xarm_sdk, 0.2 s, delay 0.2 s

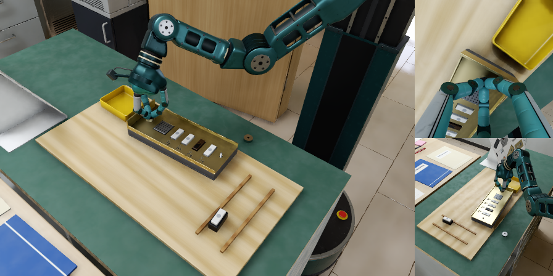R 506 -348 923, 1 -1 -100, -100 -8 -1, 4, tips 0 -10 151, 9 5 151, -9 5 151. Base. Camera 1027 234 1591, -58 -42 -70, -62 78 4
arm.set_servo_cartesian([506.3, -347.6, 922.6, -179.6, -0.9, -85.2])
arm.set_gripper_position(21)
arm.move_thumb(0.0, -9.7, 151.3)
arm.move_index(9.0, 5.2, 151.3)
arm.move_middle(-9.0, 5.2, 151.2)
base.move(0.0, 0.0, 0.0)

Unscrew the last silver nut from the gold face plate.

arm.set_servo_cartesian([505.6, -346.7, 917.6, -180.3, -0.1, -44.8])
arm.set_gripper_position(41)
arm.move_thumb(0.0, -11.9, 152.9)
arm.move_index(9.9, 5.7, 153.1)
arm.move_middle(-10.4, 5.8, 153.2)
